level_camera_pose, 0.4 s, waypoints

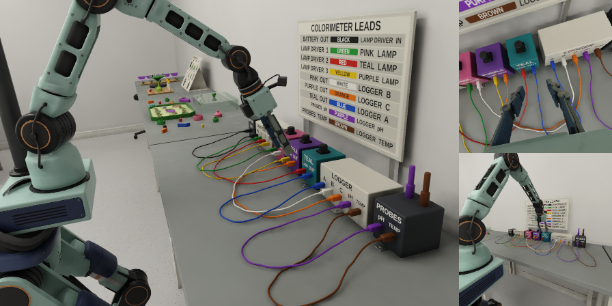R 127 329 973, 42 90 11, 27 0 -96, 57. Base. Camera 1266, -2 33 94, 100 7 0
R532582493542590511527500404057 B500500500

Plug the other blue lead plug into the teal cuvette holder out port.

R519569490541590511527500404060
